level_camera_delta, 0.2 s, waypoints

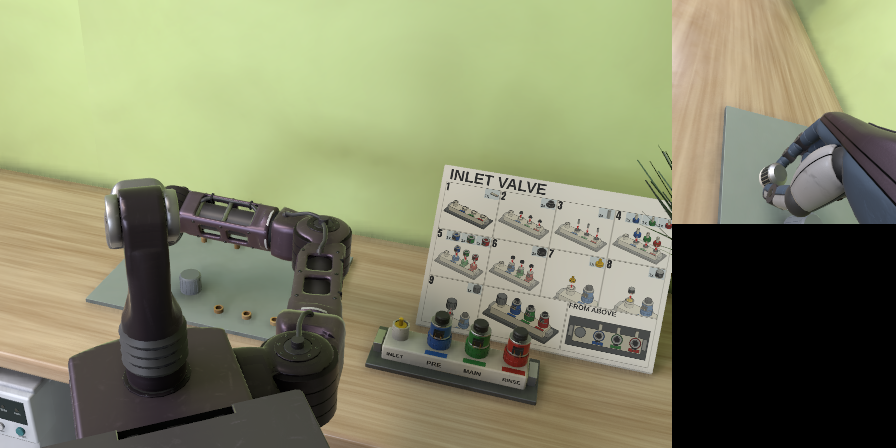R -306 802 1154, -1 100 0, -63 0 78, 8, tips 13 25 104, 13 54 105, 6 37 58, -8 34 52, -18 33 47. Base. Camera 877, 2 51 86, 100 -5 0

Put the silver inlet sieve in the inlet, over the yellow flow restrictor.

R550479488500510500492t501507498i501493498m500500498r500500499l500500499 B500500500
